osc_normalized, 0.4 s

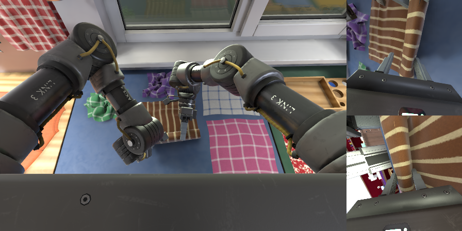R 370 -38 815, -83 13 -55, 55 2 -83, 40. L 361 90 827, 48 -15 -86, -88 -4 -48, 55. Base. Head 0 62. Camera 114 0 1475, 47 0 -88, 0 -100 0

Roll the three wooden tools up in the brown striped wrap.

[0.000, 0.000, 0.000, 0.000, 0.000, 0.000, 0.33, 0.023, 0.001, -0.056, -0.004, -0.029, -0.001, 0.11, 0.000, 0.000, 0.000, 0.000, 0.000]
